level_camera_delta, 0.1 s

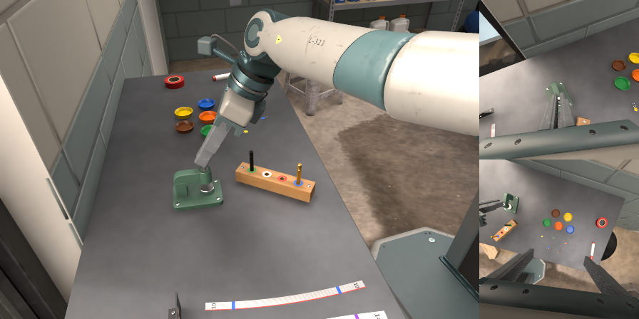R -37 195 868, 0 100 0, -28 0 96, 128. L -85 407 535, -50 87 6, 11 0 99, 7. Camera 508, -3 61 79, 100 4 0

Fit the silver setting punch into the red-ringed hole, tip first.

R501500500500500500500 L501468500500500500493
